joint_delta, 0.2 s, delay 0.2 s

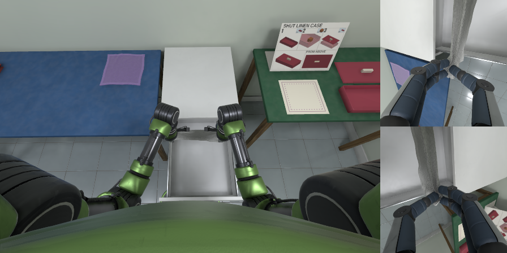R joints -13 -8 107 4 -113 15, 442 -148 979, 45 0 -89, 89 -2 45, 0, tips 0 -18 142, 12 -2 145, -12 -3 144. L joints -22 -5 105 5 -112 23, 443 84 979, 45 0 -89, -89 1 -45, 0, tips 0 19 143, 12 3 145, -12 3 144. Torso joints 824. Base. Head 0 66. Camera 90 -6 1806, 41 0 -91, 0 -100 0

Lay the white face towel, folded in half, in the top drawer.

R495502498499499505500t500521490i500482489m500484490 L506499500500500494500t500478490i500519489m500517489 B494453499 E499500
